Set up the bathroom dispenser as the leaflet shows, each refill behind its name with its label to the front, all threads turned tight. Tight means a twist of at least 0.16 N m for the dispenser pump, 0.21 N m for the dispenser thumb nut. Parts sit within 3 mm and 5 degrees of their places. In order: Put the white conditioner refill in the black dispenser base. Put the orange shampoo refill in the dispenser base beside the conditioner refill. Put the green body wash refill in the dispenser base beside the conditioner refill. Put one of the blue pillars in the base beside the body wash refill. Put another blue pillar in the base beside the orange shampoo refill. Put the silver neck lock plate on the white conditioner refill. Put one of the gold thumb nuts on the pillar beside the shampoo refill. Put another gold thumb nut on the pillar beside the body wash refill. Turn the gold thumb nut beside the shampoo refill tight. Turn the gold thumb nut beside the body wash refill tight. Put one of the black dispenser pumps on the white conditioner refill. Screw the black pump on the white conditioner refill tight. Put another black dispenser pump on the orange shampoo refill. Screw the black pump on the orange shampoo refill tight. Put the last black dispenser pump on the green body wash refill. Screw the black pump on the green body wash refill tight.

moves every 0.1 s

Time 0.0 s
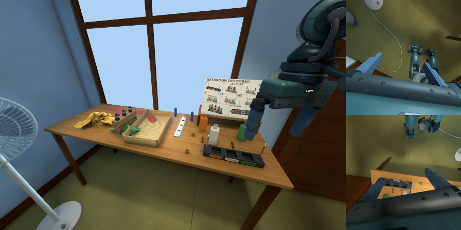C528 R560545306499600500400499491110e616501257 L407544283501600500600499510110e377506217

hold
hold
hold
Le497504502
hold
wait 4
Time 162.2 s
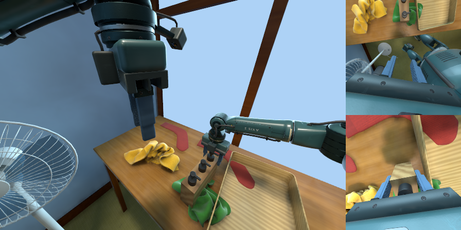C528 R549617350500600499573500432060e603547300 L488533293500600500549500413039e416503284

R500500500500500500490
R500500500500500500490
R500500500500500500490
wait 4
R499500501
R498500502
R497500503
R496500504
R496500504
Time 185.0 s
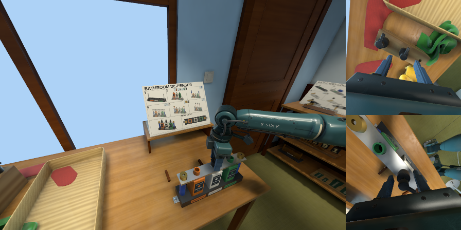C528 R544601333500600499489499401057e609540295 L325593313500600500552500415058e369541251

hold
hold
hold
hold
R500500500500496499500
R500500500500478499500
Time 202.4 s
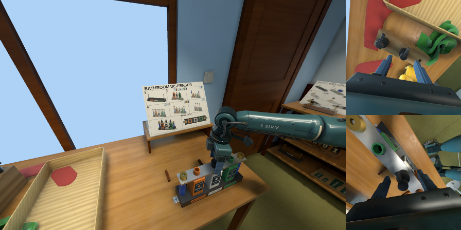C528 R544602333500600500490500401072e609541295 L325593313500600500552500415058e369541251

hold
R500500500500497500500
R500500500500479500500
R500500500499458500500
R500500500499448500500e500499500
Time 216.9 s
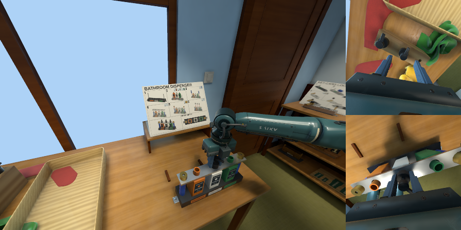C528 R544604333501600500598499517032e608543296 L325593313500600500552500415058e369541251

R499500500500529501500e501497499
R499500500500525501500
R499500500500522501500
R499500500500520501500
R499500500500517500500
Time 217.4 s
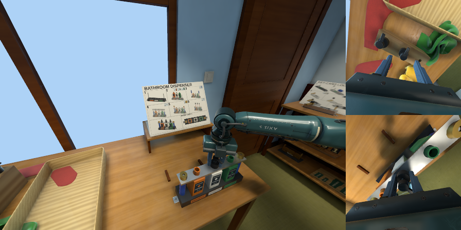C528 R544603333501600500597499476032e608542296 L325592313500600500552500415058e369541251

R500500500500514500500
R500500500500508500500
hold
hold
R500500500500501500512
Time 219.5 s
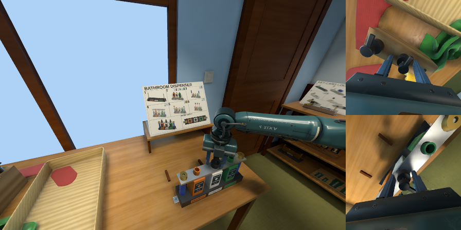C528 R544603333501600500594499467044e608542296 L326608313500600500554500416049e368546250

L500500500500500500460
L500500500500500500460
L500500500500500500465
hold
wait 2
R500488500 L500486500
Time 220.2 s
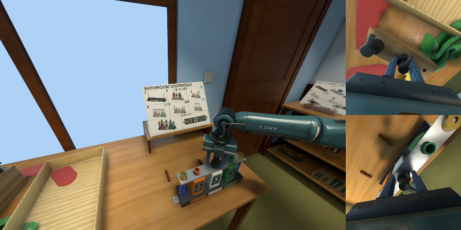C528 R544603333501600500594499467044e608542296 L326608313500600500554500416032e368546250

R501475500 L500470500
R506466503 L501456500
R513466508 L502449500
R525476517 L505447501499501500500
R536488523 L512452501499503500500
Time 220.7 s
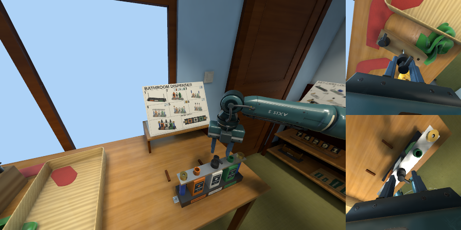C528 R550589337501600500594499467044e610537293 L326585313499600500554500416032e369539251

R541495527e510499489 L530468502500507500500e496489487
R541497527e508497491 L547484503500511500500
R541497527e506501494 L555494503500513499500
R540499526e504502496 L557497504500513499500
R531503520 L558498504499512499500
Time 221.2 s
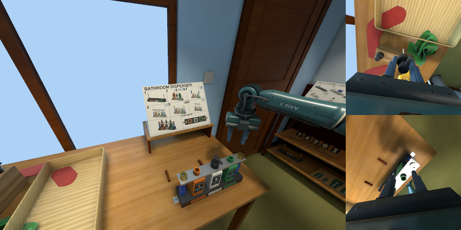C528 R572587350500600500594500467044e614538289 L349576314499600501537501407032e367538242

R519504513 L559498504499512499500
R508503506 L558497504500513499500
L558497504500513499500
L558497505500513499500
R500500500 L558498505500513499500
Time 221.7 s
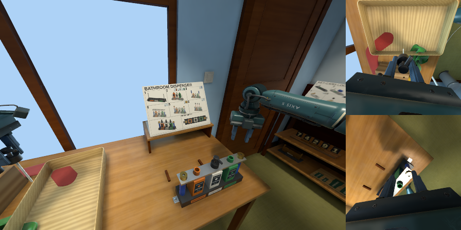C528 R577588354501600500594499467044e614538289 L380574316499600500515501401032e367537243

L558498505500513499500e505490515
L558498504500512499500
L558497504499512499500
L558497504499513499500
L558497505500513500500
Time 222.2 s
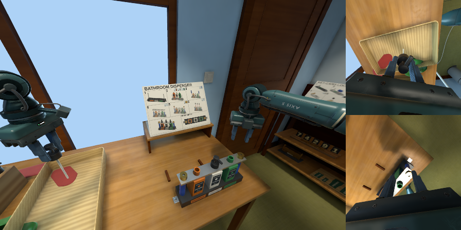C528 R577588354501600500594499467044e614538289 L410572318499600500492500400032e371532254

L557497504500513500500e517486530
L557497504500513499500e520485531
L557496504500512499500e523486532
L557497505500512499500e526487533
L557497504500512499500
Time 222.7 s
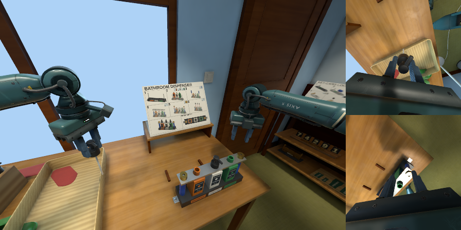C528 R577588354501600500594499467044e614538289 L441571319499600500469500405032e383525271

L557496504500513500500
L556496504500513500500
L557497505501512499500
L557497504501512499500
L556496504500513500500
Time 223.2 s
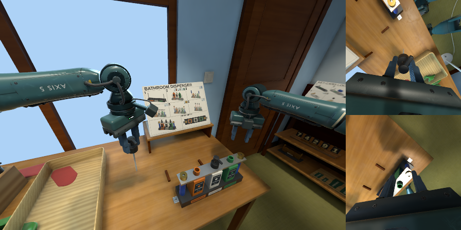C528 R577588354501600500594499467044e614538289 L471569321499600500448500414032e403520288

L556496504500513500500
L557497504500512499500
L557497504500512499500
L556497504501512499500
L556497504501513500500
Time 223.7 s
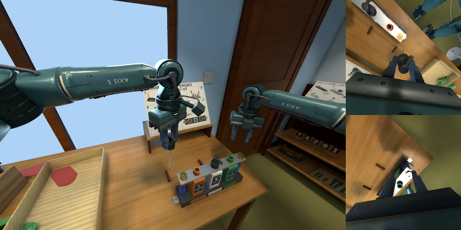C528 R577588354501600500594499467044e614538289 L501567323500600500430500429032e430518298

L556498505501513500500
L553501504500512499500
L536508503500508499500
L517514502
L504511502501501499500
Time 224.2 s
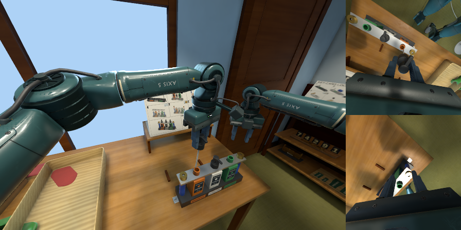C528 R577588354501600500594499467044e614538289 L523570324500600500419500442032e452521299

hold
hold
hold
L500509502500499500500
L501520503500498500500
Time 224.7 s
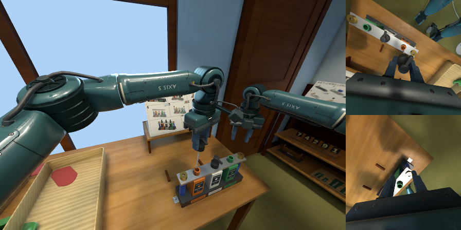C528 R577588354501600500594499467044e614538289 L524572325500600501419501442032e452522300

L501530502
L501536501
L500539500
L500538500
L500530500
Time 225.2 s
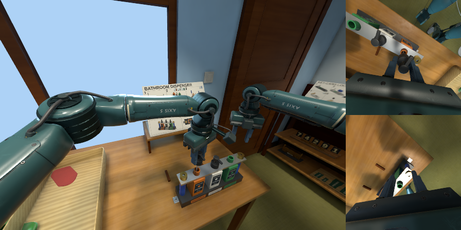C528 R577588354501600500594499467044e614538289 L524591325500600500419500441032e452531302

L500520501
L500510500
hold
L500500500500500501500
hold
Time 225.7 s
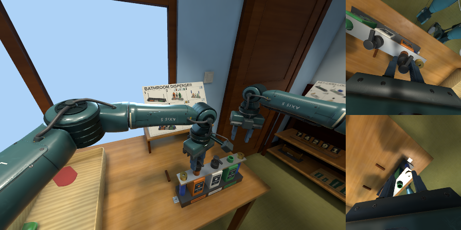C528 R577588354501600500594499467044e614538289 L524597325500600501419500441032e452533303

hold
L500500500
L500502499
L501505499
L501506499
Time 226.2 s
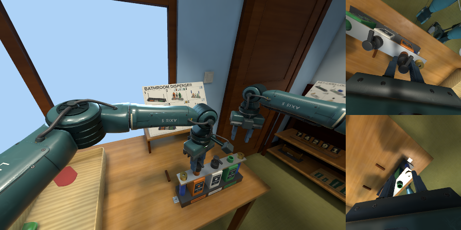C528 R577588354501600500594499467044e614538289 L524598325500600501419500441032e452534303

L500505499
L500504499
L500504500
L500504500
L500503500
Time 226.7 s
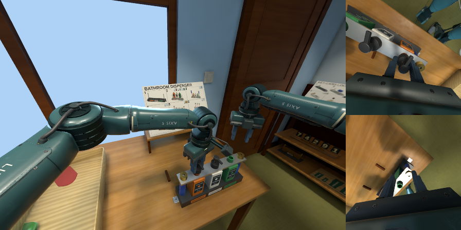C528 R577588354501600500594499467044e614538289 L524600325500600501419500441032e452535303

L500503500
L500504500
L500500500
hold
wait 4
L500500500500503500500
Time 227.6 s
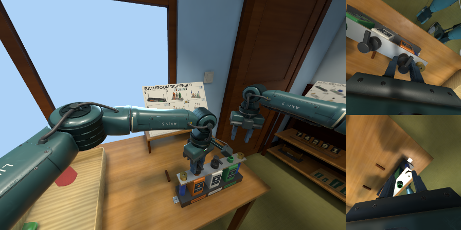C528 R577588354501600500594499467044e614538289 L524600325500600501419500441032e452535303

L500500500500522500500
L500500500500542500500
L500500500501552500500
L500500500501554499500
L501500500501554499500
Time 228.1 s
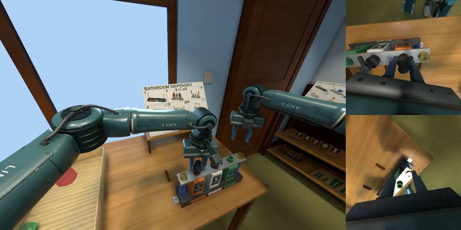C528 R577588354501600500594499467044e614538289 L524601325500600500400500507032e452538303

L501500500501554499500
L501500500501554499500
L501500500501554499500
L501500500501554499500
L500500500501554499500
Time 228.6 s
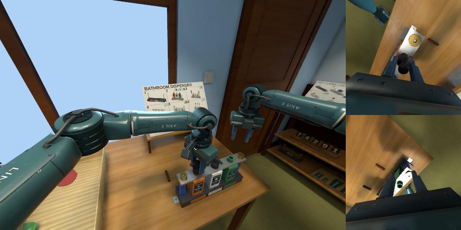C528 R577588354501600500594499467044e614538289 L525601325500600500452500587032e452540304

L500500499500554499500
L500501499500554499500
L500501500501554500500
L499501500501554500500
L499501500501554500500
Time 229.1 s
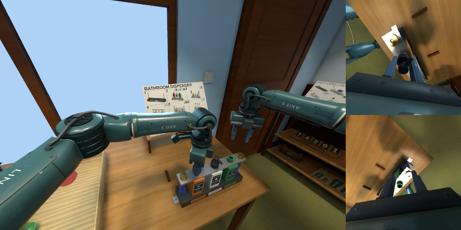C528 R577588354501600500594499467044e614538289 L525601324501600499547500588032e451542304

L499501500501554499500
L499501500501554499500
L500501501501554499500
L500501501501554499500
L500501501501554499500
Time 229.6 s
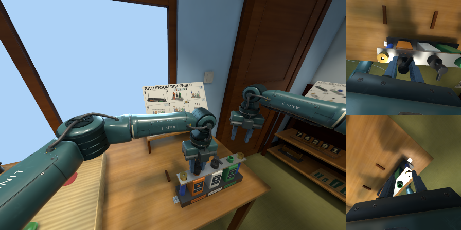C528 R577588354501600500594499467044e614538289 L524601324500600499600500509032e451543304

L500501500501554499500
L500501501501554499500
L500501501501554499500
L500501500501551499540
L500501500501533499500
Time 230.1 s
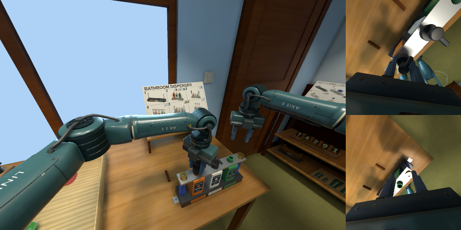C528 R577588354501600500594499467044e614538289 L524601324499600500564500423037e451544304

hold
L500500500500502500500
hold
hold
L500500500500496500500
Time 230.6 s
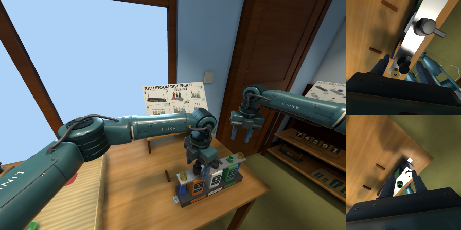C528 R577588354501600500594499467044e614538289 L524601324500600500554500416072e451544304

L500499500500477500500
L500499500499458500500
L500500500499448500500
L500500500499446500500
L500500500499446501500
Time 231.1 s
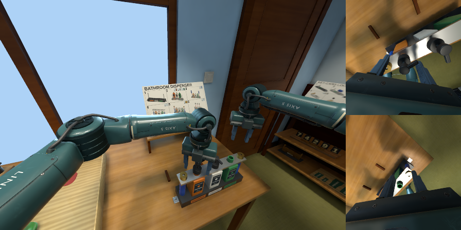C528 R577588354501600500594499467044e614538289 L524601324500600499596500472072e451544304

L500500500499446501500
L501500500500446500500
L500500500500446500500
L500500501500447500500
L500500501499447500500
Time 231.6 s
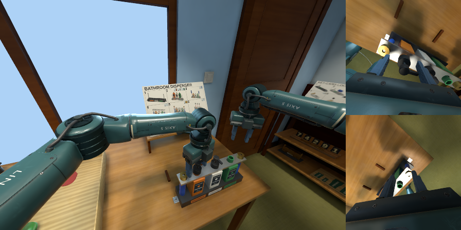C528 R577588354501600500594499467044e614538289 L524601324500600500576500565072e451543304

L501499500499446500500
L500499500499446500500
L500500499499446500500
L500500500499446501500
L500500500500446501500
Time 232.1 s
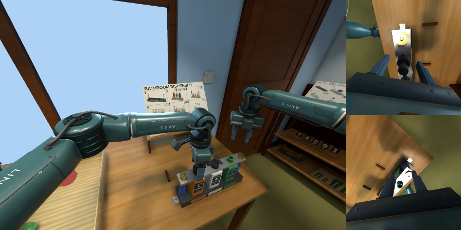C528 R577588354501600500594499467044e614538289 L524601324501600499487501599072e451542304

L500500500500446501500e501492499
L500500500500446500500
L501500501499446500500
L500500500499446500500
L500499500499446500500
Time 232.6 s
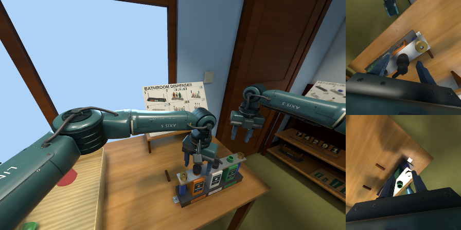C528 R577588354501600500594499467044e614538289 L524601325500600500410500544072e451538303

L500499500500447500500
L500500500500446501500
L500500500499446501500
L501500500499446500500
L500500500499447500500
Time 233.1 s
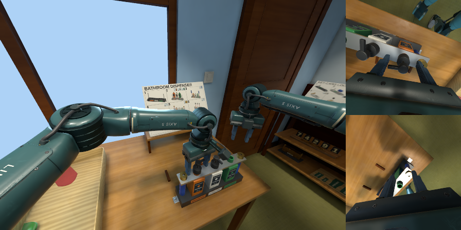C528 R577588354501600500594499467044e614538289 L524601325500600500414500449072e452536303

L500500500499447500500
L500500500500446500500
L500500500500449501500
L500500499499468500500
hold
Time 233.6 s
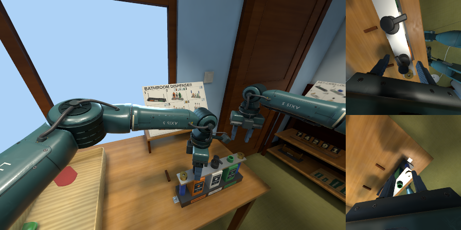C528 R577588354501600500594499467044e614538289 L524601324499600500483500401072e453533302

L500499500500498500500
L500500500500500500460
L500500500500500500460
L500500501500500500460
L500500501500500500460
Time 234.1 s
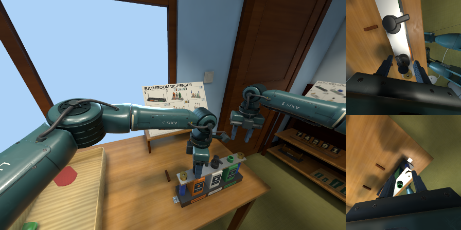C528 R577588354501600500594499467044e614538289 L524601325500600500485500401051e453533302

L500500500500501500460
L500500500500501500460
L500500500500500500467
hold
hold
hold
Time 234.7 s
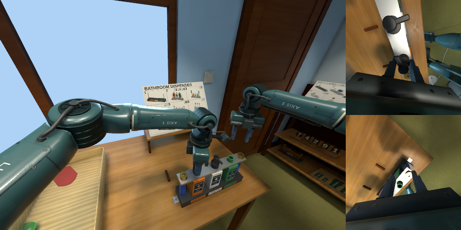C528 R577588354501600500594499467044e614538289 L524601325500600500485500401032e453533302

L500500500500522500500
L500500500501544500500
L500500500501553500500
L500500500501554500500
L500500500501554499500
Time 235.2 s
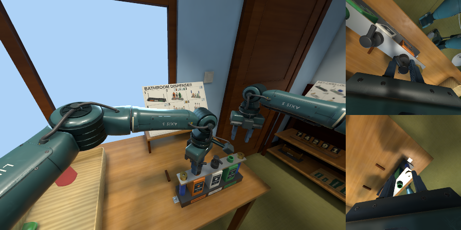C528 R577588354501600500594499467044e614538289 L524601324499600500424500435032e452536303

L500500500501553499500
L500500500501554499500
L500500500501554499500
L500501500501554499500
L501501500501554499500
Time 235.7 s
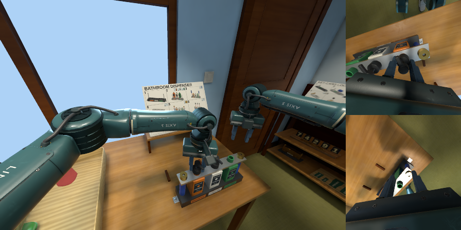C528 R577588354501600500594499467044e614538289 L524601324500600500404500527032e452538303

L501501501501554499500
L501501500500554499500
L500501500500554499500
L500501500500554499500
L500501500500554499500
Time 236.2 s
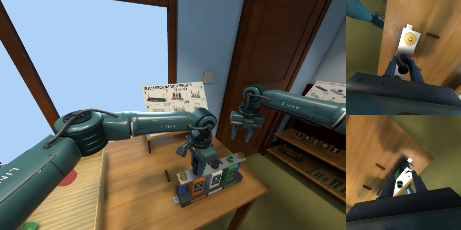C528 R577588354501600500594499467044e614538289 L524601325500600501470500595032e451540304

L500501500500553499500
L499501500500554500500
L499501500500554500500
L499501501500554500500
L499501501501554500500
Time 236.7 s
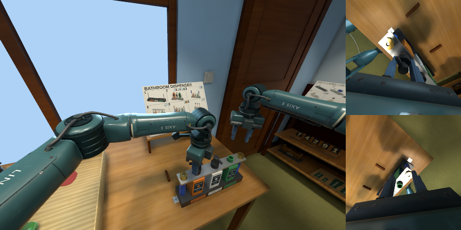C528 R577588354501600500594499467044e614538289 L524601325501600499563500577032e451542304

L500501500501554500500
L500501501501554500500
L500501501501554500500
L500501501501554500500
L500501500501554499500
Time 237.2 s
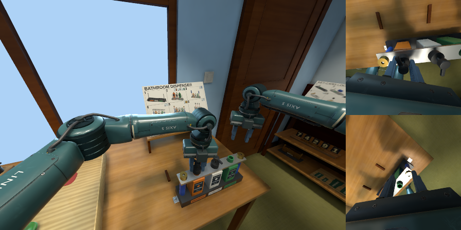C528 R577588354501600500594499467044e614538289 L524601325499600499599500489032e452544304

L500501500501554499500
L500501501501554499500
L500501501501550500526
L500501500500532500500
hold
